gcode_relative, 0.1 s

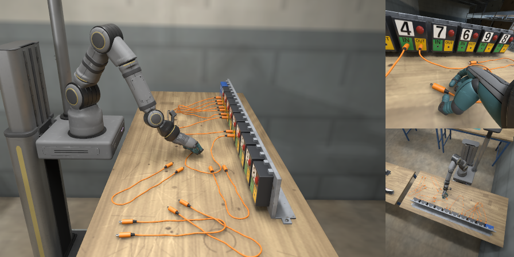R 493 -93 866, 31 49 -82, 82 -58 -4, 13, tips 14 21 90, 14 55 91, 6 37 62. Base. Camera 444 -1153 1422, 3 92 -40, 100 -3 3

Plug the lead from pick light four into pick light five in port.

G91 G1 X-0.4 Y0.0 Z-1.7 A0.0 B0.0 C0.0 S7.7
M100 (index) 0.1 -1.1 0.0
